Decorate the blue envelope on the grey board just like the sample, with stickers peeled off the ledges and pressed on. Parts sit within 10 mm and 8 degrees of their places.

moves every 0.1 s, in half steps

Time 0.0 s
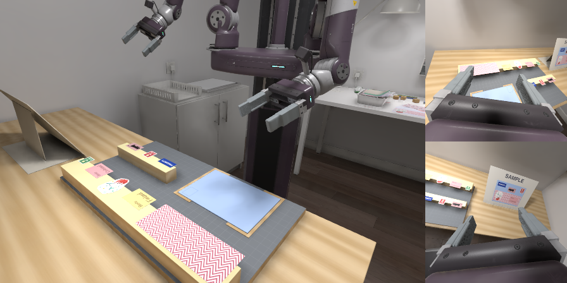C525 R426518503442559444418459541094e492426523 L525544376417536458454499589094e581460427

R502498500 L502498500
B500504497
B501515490
R504498500 L504500500 B502529480
B503542470
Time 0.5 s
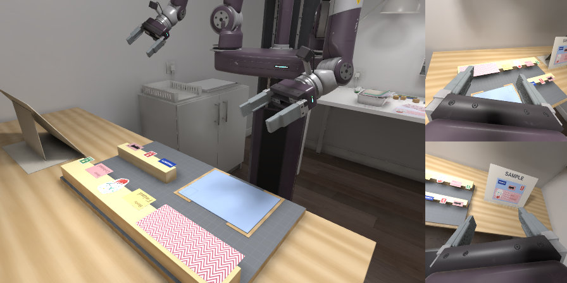C525 R432518505440559446420460544094e498425521 L526544374416537461458500591094e584460423

B503552463
B504560458
B505562457
B505560458
B504554462
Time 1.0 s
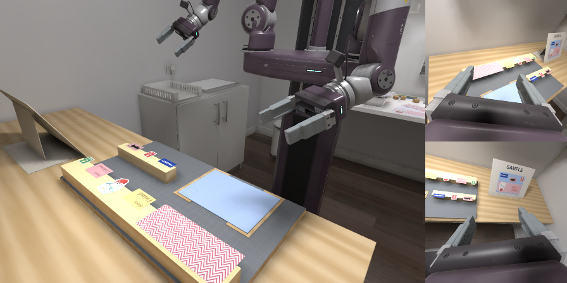C525 R457518505433559455427459555094e525426513 L533544363411536473471499596094e596460403

B503545468
B502532477
B501518487
hold
hold
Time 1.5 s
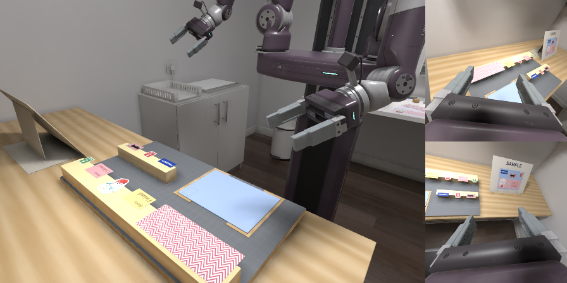C525 R470518504430559460431459560094e538426507 L534544357409536480478499597094e601460393

hold
hold
hold
hold
hold
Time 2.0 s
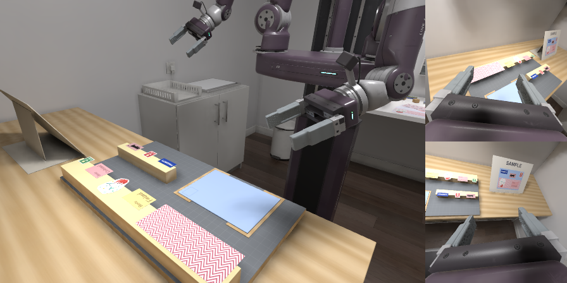C525 R469518504430559460431459560094e538426507 L534544357409537479478499597094e601460393

hold
hold
hold
R506506484508490500460 L504502498504498498460
R512514464518478502460 L506506494510498494460
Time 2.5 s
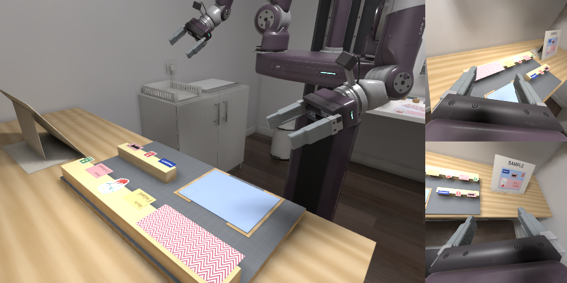C525 R469519502432561459428457555076e538426507 L534545357410538479477498597067e601460393

R517526442528464502460 L508512492518496488460
R521534426534454504463 L510514490524494484460
R525540416540444506500 L510516488528494482460
R527544410544438508500 L512520488530494480485
R527542408544436510500 L512522488530494480500
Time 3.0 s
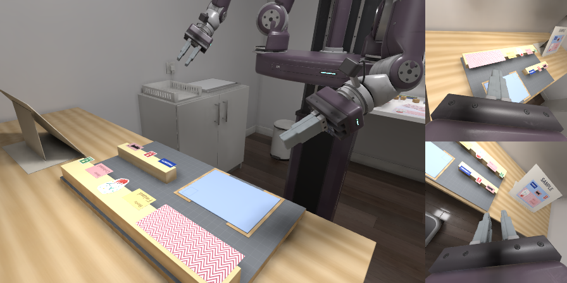C525 R475529482449573455418443500024e538428500 L536549354418555486470479593000e600456390

R527542408542436512500 L512522486530494478500
R527542410540434514500 L514522486530492478500
R527542412538434516500 L514524486530492480500
R527542414538434518500 L514526488530492480500
R525542414536434518500 L514530488530492480500
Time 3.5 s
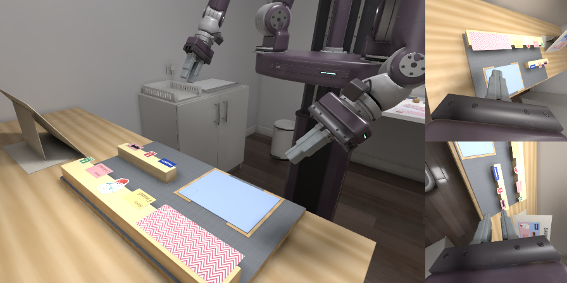C525 R481541458463583458446445437024e535432491 L540556350430572499459461582000e597455382

R525540414536434520500 L514534486530492480500
R523540414534432522500 L512536486530494480500
R523540414532432522500 L514540486530494478500
R523540416532432522500e489536446 L514542486530492478500
R523538416530432524500e487534440 L514544488530492480500
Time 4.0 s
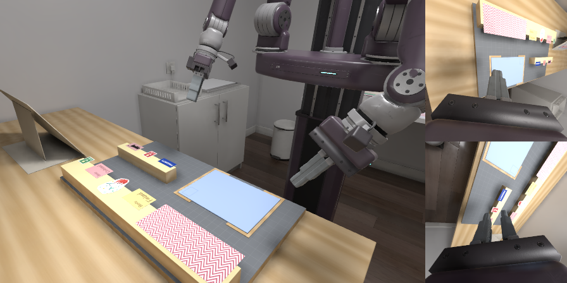C525 R486552435469589466505466406024e533441479 L543567346445582517446449567000e592461371

R521538416530434526500 L514546488528492482500
R519538416528432528500 L514542490524494484500
R519536416526432528500 L512534492518496486500
R519538416526432528500 L508524494512496490500
R517538414526434530500 L504516498508496494500
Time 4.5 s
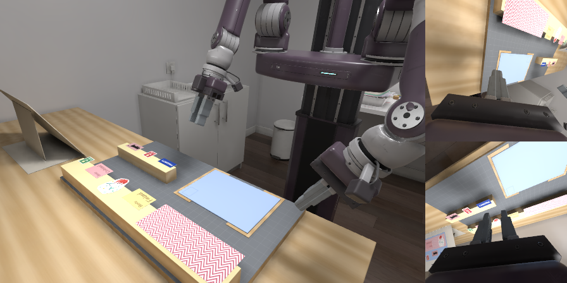C525 R491562412466589471564499423024e534454465 L545577344454584530436445555000e590473364

R515538414524434532500 L502508500504498496500
R515536414522432532500
R515534412522432534500
R517536412520434536500
R517536410518434536500
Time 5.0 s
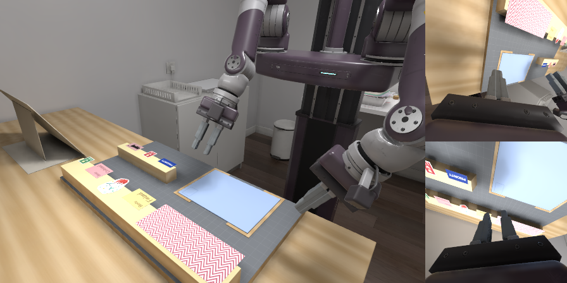C525 R495572388457584467590536475024e536469449 L546578343455584531435446554000e590474363

R515536408518434536500
R515534408518434538500
R517534408516434540500
R517532412512438540500
R517530416510442538500
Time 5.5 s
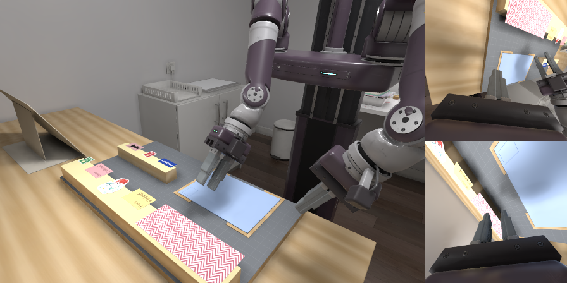C525 R499582364452574454570565531024e539486436 L546578343455584530435446554000e590474363

R515526426508450534500
R511522440506458528500
R508516456502468520500e504554496 Le500504496
R506512472500478514500
R504506488
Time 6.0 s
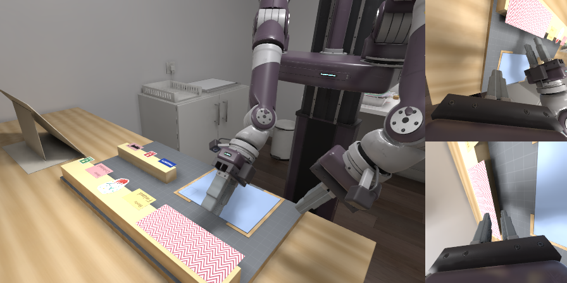C525 R502587351452567443543574552024e540499432 L546578343455584531435446554000e590474363

hold
hold
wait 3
R498496504 L500496504
L500496506
R500496504
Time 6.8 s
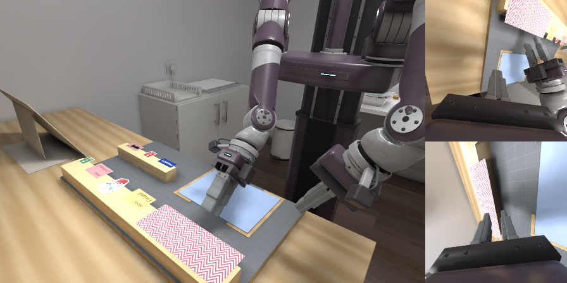C525 R502587351452567443543574551024e540500432 L546577344455584531435446554000e590474363

hold
R500498504
R498500502
R490506492
R482512482498500502500
R478516478
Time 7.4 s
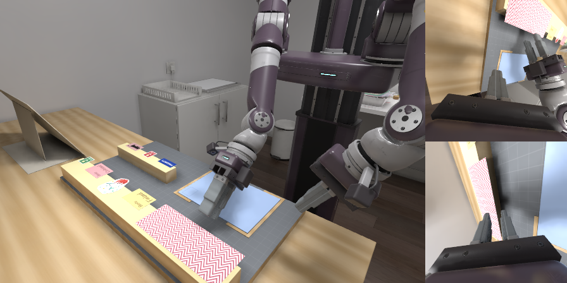C525 R500588349452567443543575551024e539502431 L546577344455584531435446554000e590474363

R480518478498500500500
R484514482
R488510490
R494504496
R498500500
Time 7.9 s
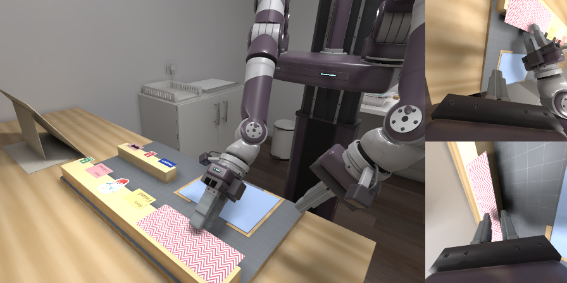C525 R496592344452566442543575551024e537508428 L546577344455584531435446554000e590473363

hold
hold
R500498504500500500476
hold
hold
hold
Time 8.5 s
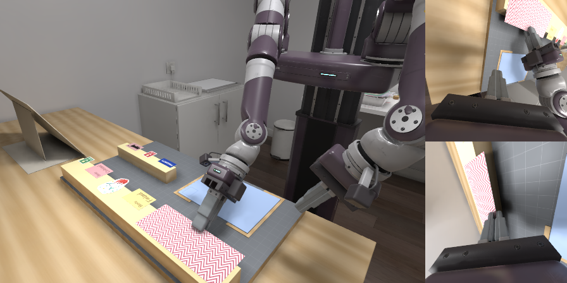C525 R496593344452566442543575550005e537509428 L546577344455584531435446554000e590474363

R498492500498500500500
R498490500496500496500
R498486500494500494500
R498482500492500492500
R498478498 L500496504
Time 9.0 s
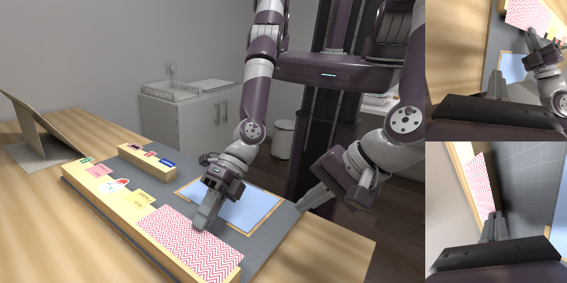C525 R496592344454566440545575549005e537508430 L545578343455584531435446554000e590473363

R496476498500500500500
R498486500510500506500
R498490500508500506500
hold
hold
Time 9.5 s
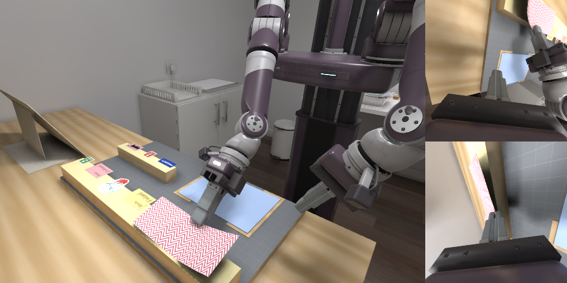C525 R496588343452565442542576550002e537504428 L545577343455584531435446554000e590474363

hold
R494482500
R490462494
R488448490
R488440490
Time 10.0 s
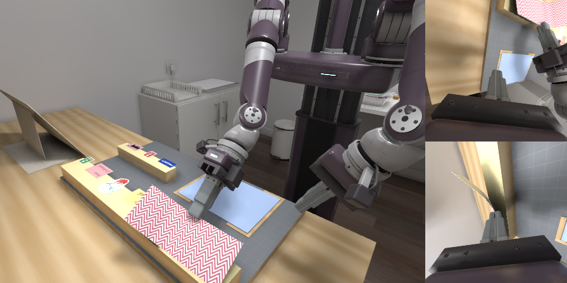C525 R494581342452565441542576550000e536499426 L545577344455584531435446554000e590474363

R492424494
R498410502
R512414530
R529432558
R541462582
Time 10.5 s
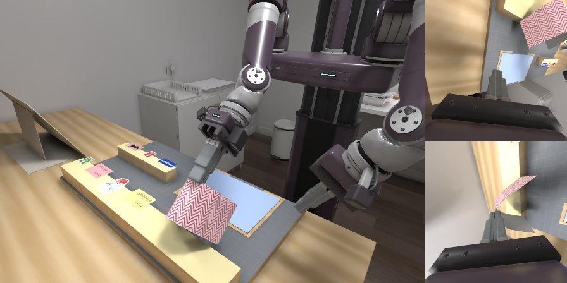C525 R496562346452566441542576550000e537478430 L545577343455584531436446554000e590474363

R547490593
R551508599
R551512599 L498500504
R551518599 L490504510
R549524599502502502500e526488540 L480508520
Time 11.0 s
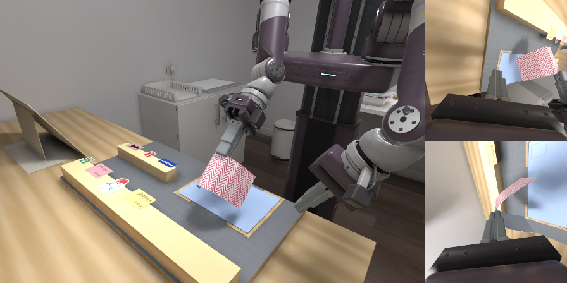C525 R509563371452566441543575550000e545470446 L545578344455584531436446554000e589474364

R547528595 L466516532
R545528591 L454524541
R539532580 L443530551
R533534564 L437532557
R520544542 L437532557
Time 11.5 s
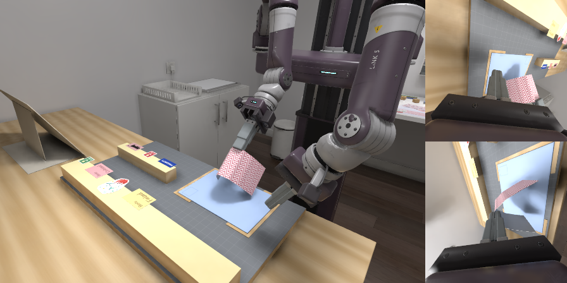C525 R520571392452566442543575550000e551470453 L532585355455584531435446554000e580479368

R510552522 L443528549
R504558508 L450524541
R502554504 L460520534
R502544504 L472512526
R502530504 L482506518
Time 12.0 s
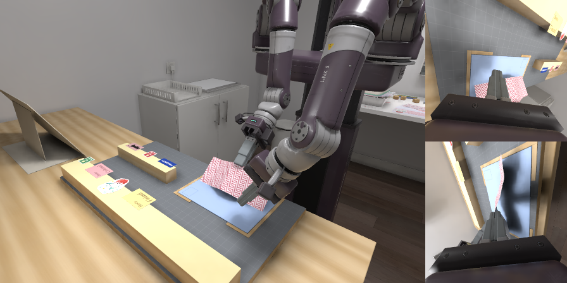C525 R521585394452566443543575550000e551482449 L520591365455584531435446554000e571484374

R502514502 L492502512
L498500504
hold
hold
L500498502
hold
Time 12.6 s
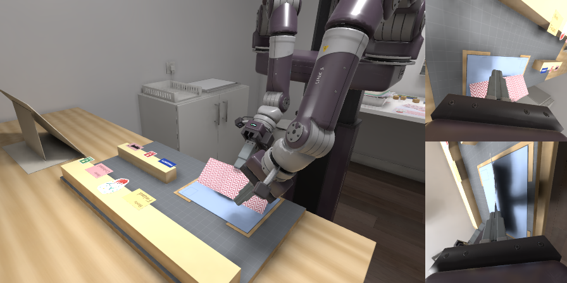C525 R522587394452566442543575550000e551484448 L519592366455584531435446554000e570485375

hold
R502498502
hold
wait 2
R504510504498500500500e500510490 L502500520
R508524508498500498500e502518482 L502504540
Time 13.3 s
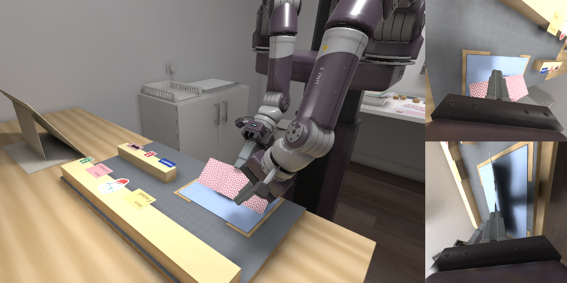C525 R522588394452566442543575550000e552484448 L519592367455584531435446554000e570485376

R512530514498500498500e504524480 L503510562
R512528516e506524478 L499512574
R512532516e506526480 L491516572e486500522
R510532514 L481518558502502500500
R506530510 L480520540
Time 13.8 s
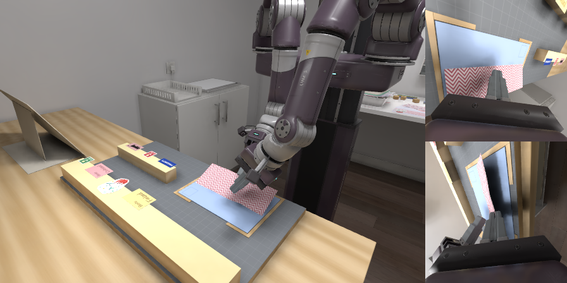C525 R525596397452565441543576549001e553491443 L517596383455584531436445554000e565485384

R504524506 L488518528
L498518518
R502504502502500500510 L504518512
R502500502502500500507 L504518508
L502516504
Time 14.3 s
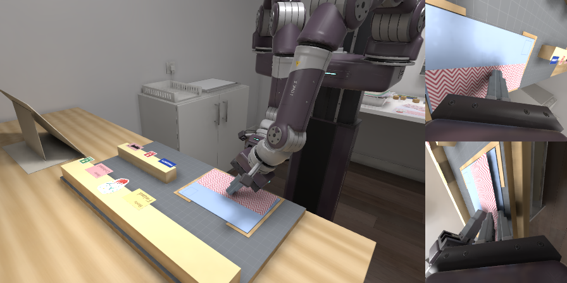C525 R526600398452566442543575550010e554494443 L515601388455584532436445554000e563489386

R500496500
L502508502
hold
hold
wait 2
R506496508e506498494
